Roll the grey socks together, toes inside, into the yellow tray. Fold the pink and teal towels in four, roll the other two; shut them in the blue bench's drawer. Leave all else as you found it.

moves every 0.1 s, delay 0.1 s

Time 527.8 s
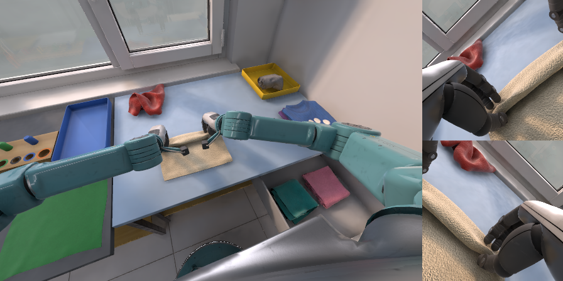C554 R496615341489599511461486591018t515531624i521564625m504563625e584576304 L457615327500599515529514405018t516467624i521434625m504435625e400563261 E480554

R496489506485500493500 L499489507484500495500
R493488508483500493500 L500488511483500495500
R491488511483500493500 L501488514483500495500t500505500m500499500
R489492514485500494500t500496500i500502500m500503500 L499492518485500495500
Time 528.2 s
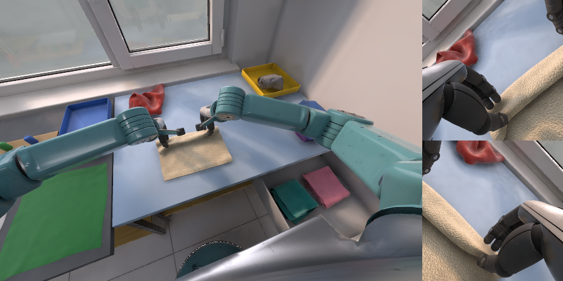C554 R495610343498600491461507592018t515531624i521564625m504563625e577571310 L457610329507600494529492405019t515468625i521434625m504435625e402558264 E480554

R488496516488500495500 L498497519487500496500
R491500514491499496500m500503500 L498499517490500497500t500501500
R493500510494500497500 L499500512493500498500
R496500505497500499500 L499500507
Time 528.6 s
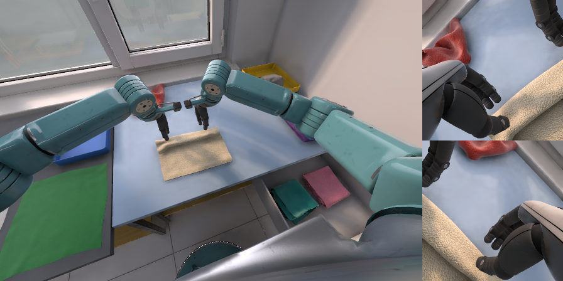C554 R491608347505596474462526589023t515528624i521566625m504566625e566566315 L457608335512596476528473408024t515473625i521434625m504434625e409554270 E480554

R499499502499500500500
hold
L500500500500500500500
hold
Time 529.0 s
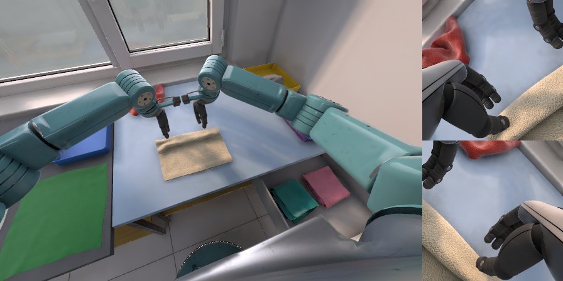C554 R490608349507595470462531587024t515527624i521566625m504566625e563566316 L457608337514595472528469409024t515473625i521434625m504434625e411554271 E480554

hold
R501502499 L499502499
R502504497 L499505498
R503507496 L498507498
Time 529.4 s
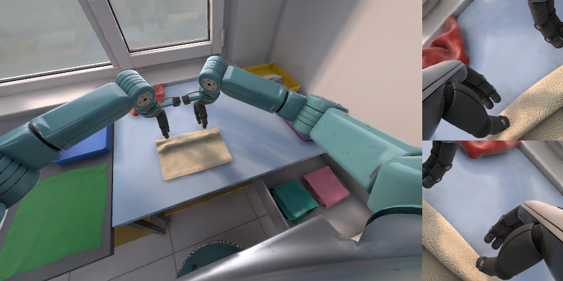C554 R490608349507595470462530588024t515527624i521566625m504567625e564566316 L457609337514595472528469409024t515473625i521434625m504434625e411554271 E480554

R504508495 L498509498e497501498
R505509494 L499510497
R504510494 L500509497
R503508496 L501507497
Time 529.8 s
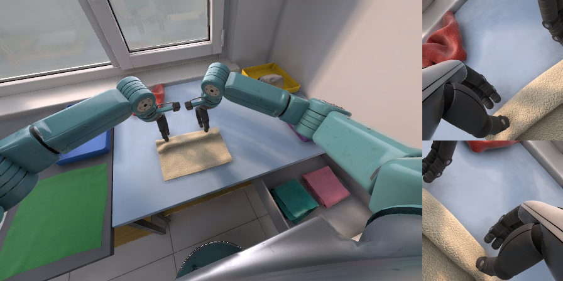C554 R492612347507595470463530588024t515527624i521566625m504567625e566568314 L456612336514595472528469409024t515473625i521434625m504434625e410555270 E480554

R501506497 L501505497
hold
R500501499
hold
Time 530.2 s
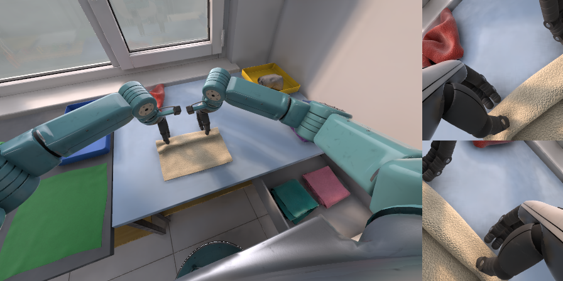C554 R492614346507595470463530588024t515527624i521566625m504567625e567569314 L456614335514595472528469409024t515473625i521434625m504434625e410556270 E480554

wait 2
R501500499 L500500499
R501499497 L501499497
R502498495 L502498494
R502497493 L502497493
R503497492 L503498492
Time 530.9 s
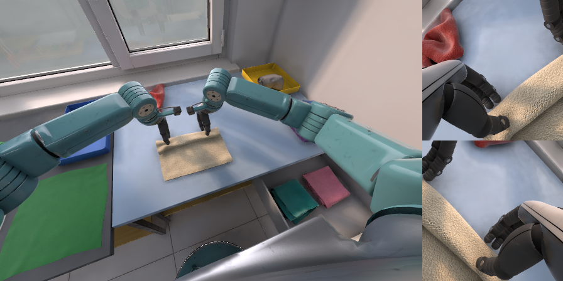C554 R493613345507595470463530588024t515527624i521566625m504567625e568569313 L457613334514595472528469409024t515473625i521434625m504434625e409556269 E480554

R503498492e506497500 L503498492
R503499492 L503499492
R503499492 L503499492
R503499492 L503500492
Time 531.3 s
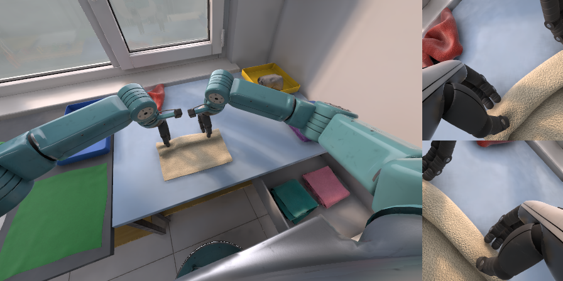C554 R494613341507595470463530588024t515527624i521566625m504567625e570569313 L458613331514595472528469409024t515473625i521434625m504434625e407556268 E480554

R503499492 L503500492
R503500492 L503500492
R503501492 L503500492
R503500492 L503500492
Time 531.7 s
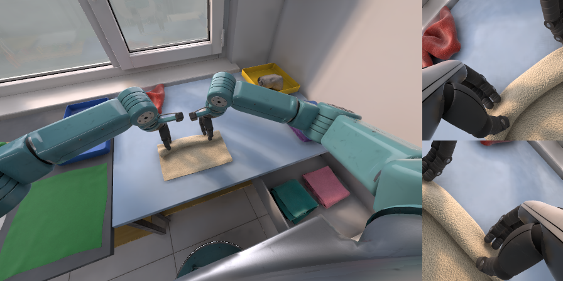C554 R495612338507595470463530588024t515527624i521566625m504567625e572569313 L459613328514595472528469409024t515473625i521434625m504434625e406557267 E480554

R503500492 L503500492
R503500492 L503500491
R503500492 L503500492
R502500493 L502500494
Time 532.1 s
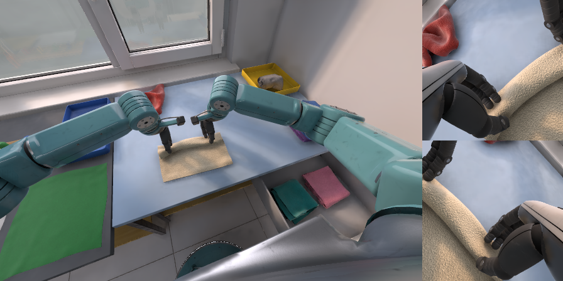C554 R497612334507595470462530588024t515527624i521566625m504567625e574570312 L460613324514595472528469409024t515473625i521434625m504434625e405558266 E480554

R502500495 L501500495
L501500497
hold
hold
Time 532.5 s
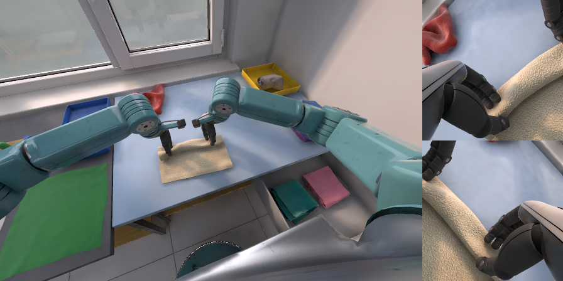C554 R497612332507595470463530588024t515527624i521566625m504567625e575570311 L461613322514595472528469409024t515473625i521434625m504434625e404558266 E480554

hold
R500500498 L500500499
R501500496500501500500 L501500497500501500500
R502500494500503500500 L502500494500503500500
R502500493500503500500 L502500493500504500500
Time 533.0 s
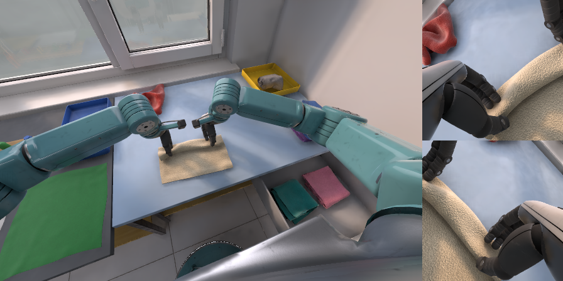C554 R498612331507595470463530588024t515527624i521566625m504567625e575570311 L461613321513595472528469409024t515473625i521434625m504434625e404558266 E480554

R503500492500503500500 L502500492
R503500492 L503500492500502500500
R503500492 L503500492
R503500492500501499500 L503500492e497497499
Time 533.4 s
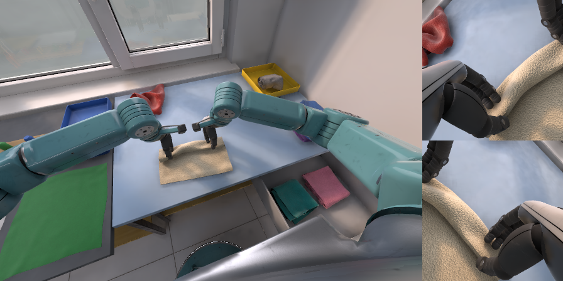C554 R499612328505595470466530589024t515527624i521566625m504567625e576571310 L462612318512595471524469408024t515473625i521434625m504434625e403558265 E480554

R503500492 L503500492
R503500491500500500500 L503500493
R503500492 L503500493
R503500492 L502500493
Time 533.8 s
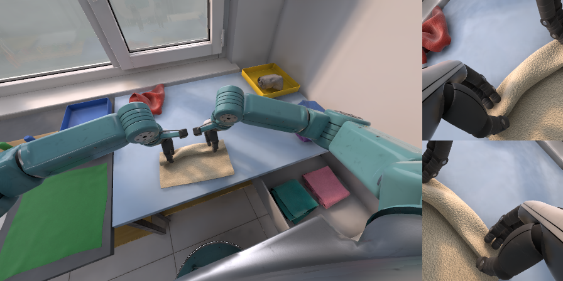C554 R500612325505595470467530590024t515527624i521566625m504567625e578572309 L464613315512595471523469408024t515473625i521434625m504434625e402558264 E480554

R502500494 L502500493
R502500495 L502500495
hold
hold
